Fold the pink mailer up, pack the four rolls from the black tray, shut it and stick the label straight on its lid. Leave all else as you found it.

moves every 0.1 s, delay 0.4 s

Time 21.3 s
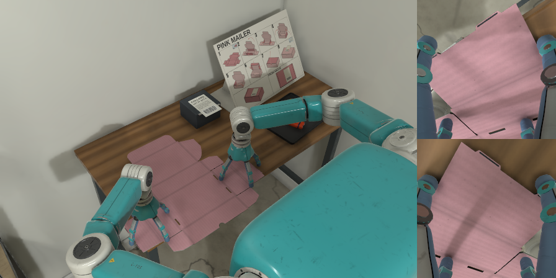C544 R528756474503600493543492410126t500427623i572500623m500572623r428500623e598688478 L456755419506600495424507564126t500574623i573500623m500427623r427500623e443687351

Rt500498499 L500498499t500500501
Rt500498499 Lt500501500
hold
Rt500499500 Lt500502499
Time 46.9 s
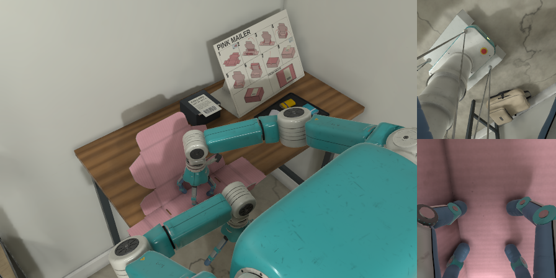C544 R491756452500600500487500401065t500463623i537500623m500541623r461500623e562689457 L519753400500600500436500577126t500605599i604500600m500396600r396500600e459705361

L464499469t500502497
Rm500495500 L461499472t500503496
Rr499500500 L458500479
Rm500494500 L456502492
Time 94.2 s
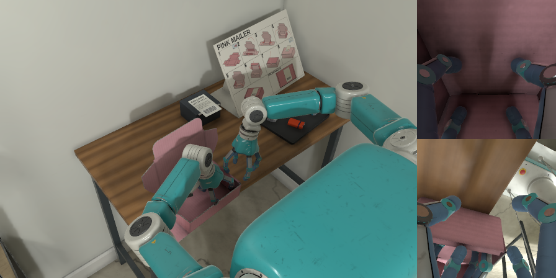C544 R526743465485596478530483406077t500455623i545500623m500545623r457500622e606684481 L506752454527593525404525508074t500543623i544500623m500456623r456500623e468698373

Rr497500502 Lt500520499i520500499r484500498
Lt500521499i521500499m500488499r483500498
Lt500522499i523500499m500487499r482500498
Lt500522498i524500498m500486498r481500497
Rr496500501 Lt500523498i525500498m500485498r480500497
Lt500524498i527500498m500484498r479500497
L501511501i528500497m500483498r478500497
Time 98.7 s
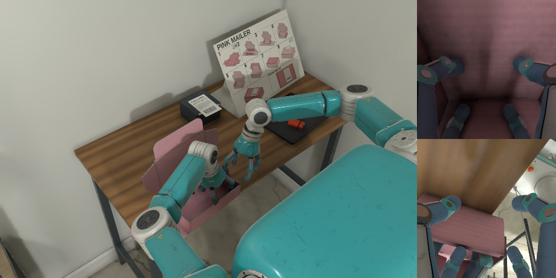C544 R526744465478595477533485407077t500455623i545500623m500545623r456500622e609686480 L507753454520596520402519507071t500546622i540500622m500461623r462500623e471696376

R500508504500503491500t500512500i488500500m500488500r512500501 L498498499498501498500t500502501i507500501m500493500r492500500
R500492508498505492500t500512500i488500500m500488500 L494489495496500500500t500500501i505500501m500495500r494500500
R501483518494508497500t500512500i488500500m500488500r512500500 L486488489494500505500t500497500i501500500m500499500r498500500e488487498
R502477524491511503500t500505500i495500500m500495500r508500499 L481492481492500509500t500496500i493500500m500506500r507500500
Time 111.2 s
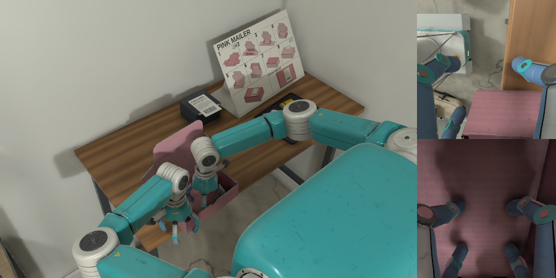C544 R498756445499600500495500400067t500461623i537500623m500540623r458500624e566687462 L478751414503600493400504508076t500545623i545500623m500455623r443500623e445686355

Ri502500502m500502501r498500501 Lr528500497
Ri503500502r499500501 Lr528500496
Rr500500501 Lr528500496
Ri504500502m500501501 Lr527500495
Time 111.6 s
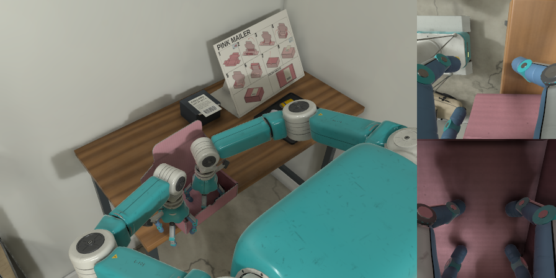C544 R498756444499600500495500400067t500461623i536500622m500541623r457500623e566687462 L476751413503600493400503508076t500545623i545500623m500455623r445500623e444686353

Ri505500503r501500501
Ri506500503r502500501 Lr525500495
Ri507500503 L496500498r526500495
Rt500498501m500500501r503500501 L497505499
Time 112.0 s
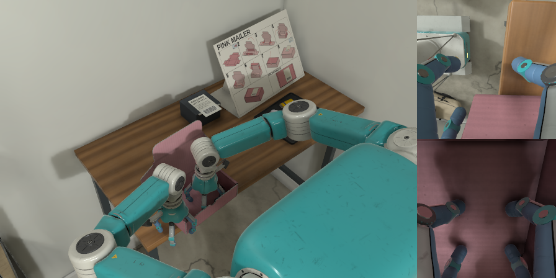C544 R498756444499600500495500400067t500461623i536500622m500541623r457500623e566687462 L476751413502600493400503507076t500545623i545500623m500455623r452500623e443686353

Ri508500503r504500501 L499510499r526500495
Ri509500503r505500501 L500515499
Ri510500503 L499517499r522500496
Ri511500503r506500501 L497512499r518500497
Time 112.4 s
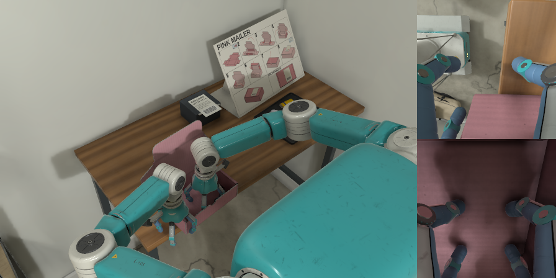C544 R498756444499600500495500400067t500461623i536500622m500541623r457500623e566687462 L476751414502600493400503507076t500545623i545500623m500455623r454500623e444686353

Rm500499500 Lr515500499
Ri512500502r507500500 Lr512500500
Ri513500503r508500500 Lr509500501
Rt500498500 L497508494r508500502
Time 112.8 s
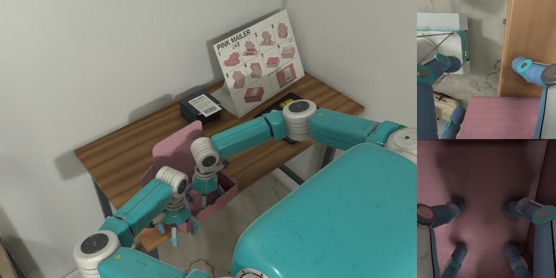C544 R498756444499600500495500400067t500461623i536500623m500541623r457500624e566687462 L477755415502600495400503507076t500545623i545500623m500455623r464500620e445688354

Ri514500503m500499501r509500500 L498508492r506500503
R505512503m500498501 L499508490r505500503
R505497503i515500502r509500499 L499509491496499500500r504500503
R503486501499500501500t500496500i520500501m500503500r505500499e505491508 Lr504500503
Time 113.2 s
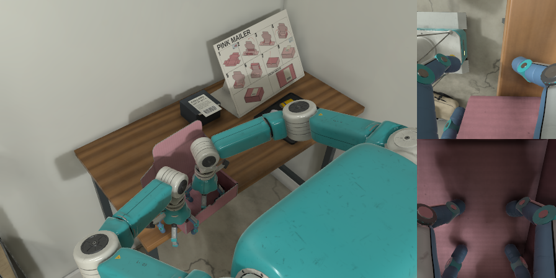C544 R498756444499600500495500400067t500461623i537500623m500541623r457500624e566687462 L477755415502600495400503507076t500545623i545500623m500455623r464500620e445688354

R493484494494500507500t500497500r498500500 Lr503500503
R486489488490500511500i498500499r493500500 Lr501500503
R484495487489501513500i491500499r493500500 Lr501500503
R483496488489501513500i490500499 Lr500500503
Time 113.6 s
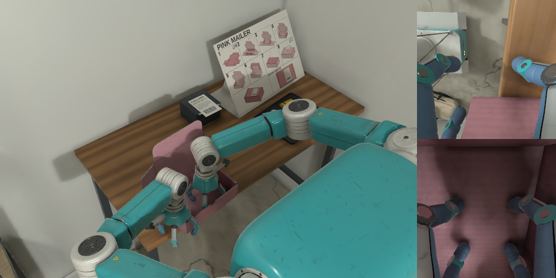C544 R499755445500600500495500400068t500459623i546500625m500540624r464500623e567687463 L477755414502600496400502506076t500545623i545500623m500455623r461500622e444688353

R483497488488500513500 L499510494r499500503
R484497488490500511500 Lr498500503
R486499489494501507500 Lr497500503
R487501489 Lr496500503
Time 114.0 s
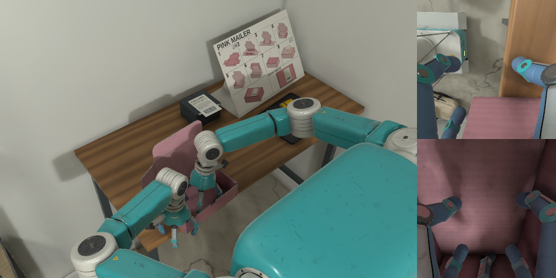C544 R493751440484598487495486401074t500456623i548500624m500543624r458500623e570687465 L477755414502600496400502506076t500545623i545500623m500455623r460500622e444688353

R488502490500500500500 Lr495500503
R491503492 Lr495500503
R495506496 Lr494500503
R498510499 Lr493500503
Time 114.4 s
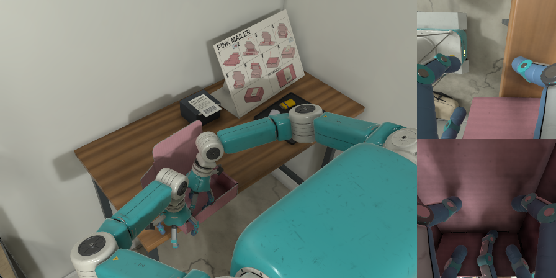C544 R486751435472593475498473404074t500456623i544500623m500543624r457500623e572692464 L477755414502600496400502506076t500545623i545500623m500455623r460500622e444688353

R499511500
R499511499 Lr492500503
R499512499 Lr492500503
Rm500501499 Lr492500503
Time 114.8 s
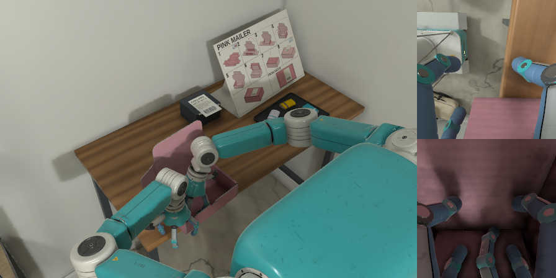C544 R483753432472593475498474404074t500456623i544500623m500543624r457500623e568693461 L477755414502600496400502506076t500545623i545500623m500455623r459500622e444688353

Rm500502499 Lr492500503
Lr491500503
Ri499500502m500503500 L499507498
Rr499500500 L500496500
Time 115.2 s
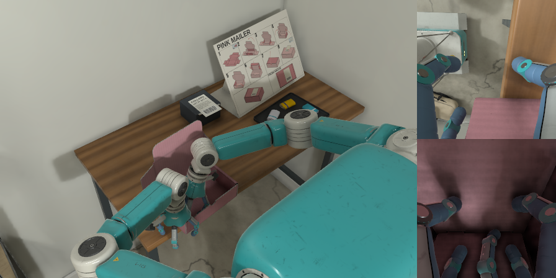C544 R483753432472593476498475403073t500456623i544500622m500542623r457500623e567693460 L477755413502600496400502506076t500545623i545500623m500455623r457500623e444688353

Rt500500501m500504500 L501484502r491500502
Rm500504501 L500473505r496500500
Rm500505501 L499468505r504500498
L497469503r506500498
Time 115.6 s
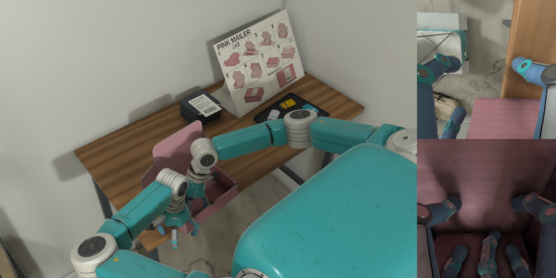C544 R483753432472593476498475403072t500456623i544500622m500542623r457500623e567693460 L477754413502600495400502506076t500545623i545500623m500455623r455500624e444688353

Ri500500502 L496473503500501499500r505500498
Rt500499501 L494484502502504498500r503500499
Rm500504500 L493495500504506496500
L493500498505507495500e492498486
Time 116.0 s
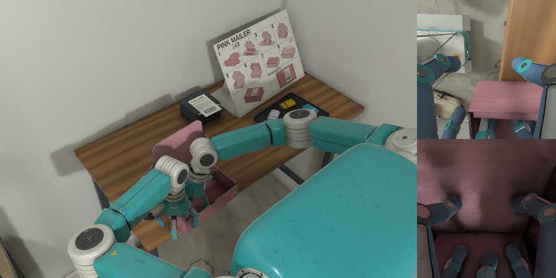C544 R483753432473593476498475403073t500457623i543500623m500543623r457500623e567693460 L477743414502600493400502505076t500545623i545500623m500455623r451500624e443683355

L493500499506507495500
L492499499506508495500
Rt500498501i501500502 L492500499505508495500
L492500499505507495500
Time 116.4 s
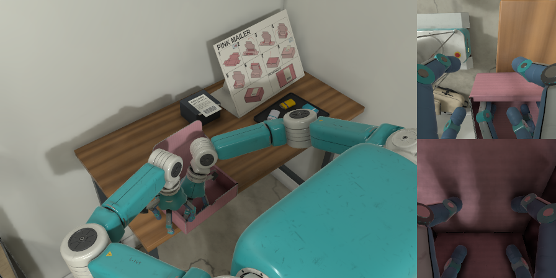C544 R483753433473593477498475403073t500457623i543500623m500543624r456500623e567693460 L475738415506600496401506512076t500545623i545500623m500455623r455500623e441680353

L493500500505507495500
L493500499505508495500
L492500499505508495500
Rm500505499 L492499499506507495500
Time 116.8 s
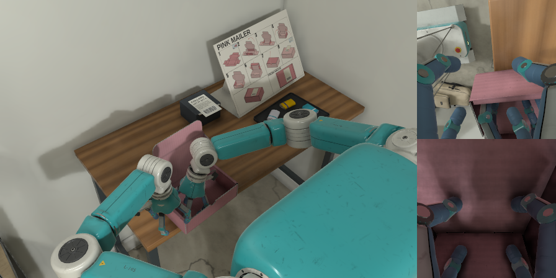C544 R483753433473593477498475403073t500457623i543500623m500543624r456500623e567693460 L473738414512599504404511524076t500545623i545500623m500455623r455500623e438680347

L493501500505506496500
Rt500497500 L496508500
Rt500491500i508500501m500511499r494500500 L498513500500501499500
R499511499t500488500i511500501m500515499r490500500 L500515500
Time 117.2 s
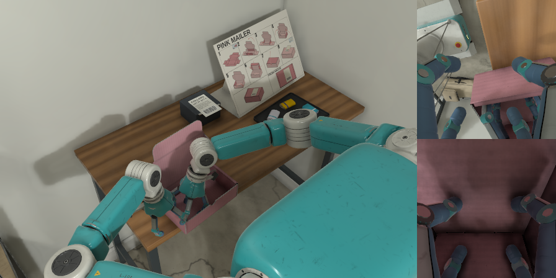C544 R483753433473593477498475403073t500457623i543500623m500543624r456500623e567693460 L470737414520597510408516536076t500545623i545500623m500455623r455500623e437681341

Rt500487500i512500501m500516499r489500500 L500512500
R498510498t500486500i514500501m500517499r489500500 L499508500500500500500
Rt500484500i515500501m500518499r488500500
Rt500483500i517500500m500518498r487500499 L499507499r499500502
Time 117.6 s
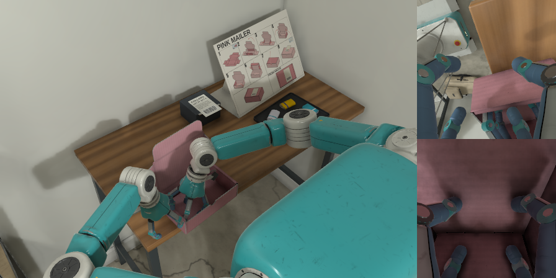C544 R483753433473593476498475403074t500457623i543500623m500543623r456500623e567693460 L469741414524596512410517540076t500545623i545500623m500455623r455500623e436683339

Rt500482500i518500500m500520498r486500499 Lr498500502
Rt500481499i520500499m500521497r485500498 Lr497500503
Rt500480499i521500499m500522497r484500498
Rt500478498i523500498m500523496r483500498 L500505500
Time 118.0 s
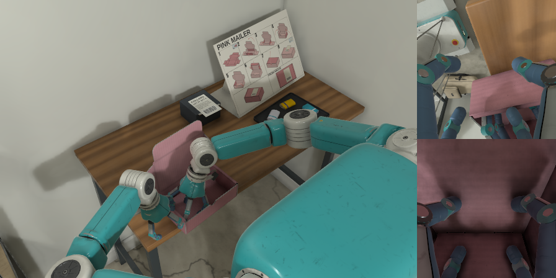C544 R483753433473593476498475403076t500456623i543500623m500545624r455500624e567693460 L469742414524596514410516541076t500545623i545500623m500455623r457500621e436684338

Rt500478498i524500498m500524496r482500498 L500500500
Rt500478498i525500498m500525496r481500498 L501496500r496500502
R498510497t500479498i526500497m500526495 L502496501
Ri525500497m500525495r481500497 L502498502
Ri524500497m500522496 L500501502r501500499
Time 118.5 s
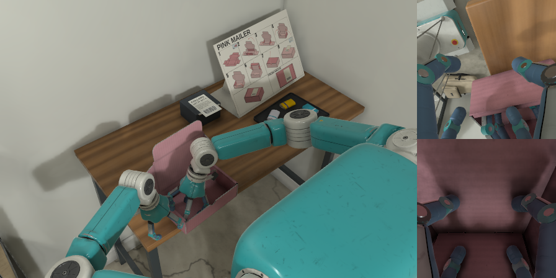C544 R483753433473593477498475403079t500453623i544500623m500545623r454500624e567693460 L469742414524596514410516541076t500545623i545500623m500455623r457500623e436684337

Rt500496501i508500501m500506500r495500500 L499504501
Rt500507501i494500501m500493501r507500500 L499508500
Rt500513501i486500500m500485500r514500499 L499510499
Rt500514500i484500499m500483499r515500499 L499511499
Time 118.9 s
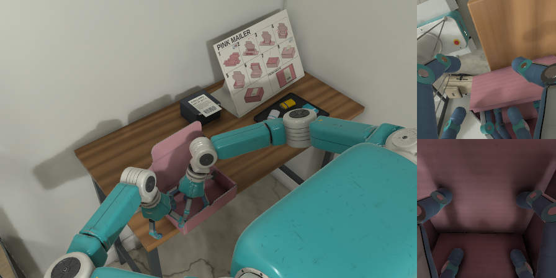C544 R482753433472593477498476403095t500444622i550500623m500552622r449500623e567693460 L470741414524596512410517540076t500545623i545500623m500455623r453500625e436684339

Ri488500500m500491499r508500499 L498512499r504500500
Rt500504501i505500501m500507501r493500501 L499511500r504500499
Rt500497501i513500501m500513501r487500501 L500509500r502500500
R502509495498500498500t500494502i514500501
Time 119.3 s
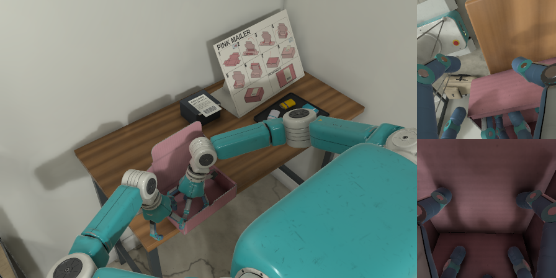C544 R482753433473594478497477403085t500446623i546500623m500544623r457500623e567692460 L470744415524596512410517541076t500545623i545500623m500455623r452500623e437685339

R502510496500500496500t500494501i515500500
R502511497501500495500t500494501i517500500 Lr502500500
R502511498500500496500i517500500
R503510498499500497500t500494501i519500500
